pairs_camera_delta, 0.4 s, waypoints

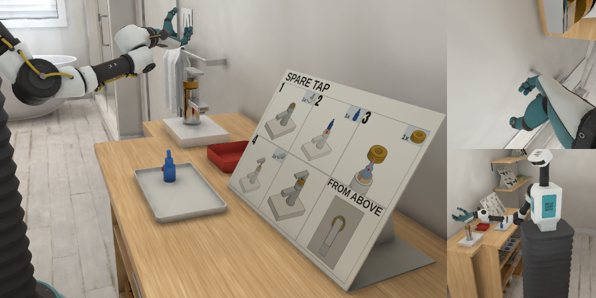R -135 -407 1397, 35 -82 46, 47 57 67, 62, tips 15 9 124, 24 85 126, 6 86 125, -10 40 66, -21 39 60. Base. Camera 1286, 0 -94 -34

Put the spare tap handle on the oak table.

position x=+25 y=+12 z=-4 rotation rx=+26.1 ry=+5.8 rz=+21.6 grip=-1 index index_x=+0 index_y=+0 index_z=+0 middle middle_x=+0 middle_y=+0 middle_z=+0 ring ring_x=+0 ring_y=+0 ring_z=+1 little little_x=+1 little_y=+0 little_z=-1 | base forward=+0 left=+0 turn_left=+0.0
